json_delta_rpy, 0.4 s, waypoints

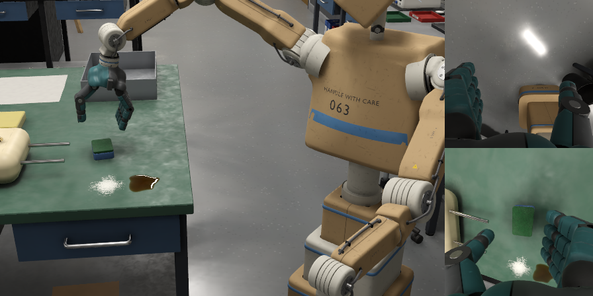R 436 -726 1011, 13 -15 -98, -81 55 -20, 99, tips 0 -63 181, 43 61 184, 14 61 184, -14 61 184, -43 61 184. L 662 242 722, 0 0 -100, 0 -100 0, 156, tips 0 97 180, 43 -93 183, 14 -93 183, -14 -93 183, -43 -93 183. Camera 1524 655 1731, -70 -57 -44, -63 78 0

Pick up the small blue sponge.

{"right": {"position": {"x": -0.7, "y": -0.2, "z": -15.0}, "rotation": {"roll": 0.0, "pitch": -0.1, "yaw": 0.0}, "grip": 0.64, "thumb": {"thumb_x": 0.0, "thumb_y": -0.6, "thumb_z": 0.0}, "index": {"index_x": 0.0, "index_y": 0.4, "index_z": 0.0}, "middle": {"middle_x": 0.0, "middle_y": 0.4, "middle_z": 0.0}, "ring": {"ring_x": 0.0, "ring_y": 0.4, "ring_z": 0.0}, "little": {"little_x": 0.0, "little_y": 0.4, "little_z": 0.0}}, "left": {"position": {"x": 0.2, "y": -0.3, "z": -13.9}}}
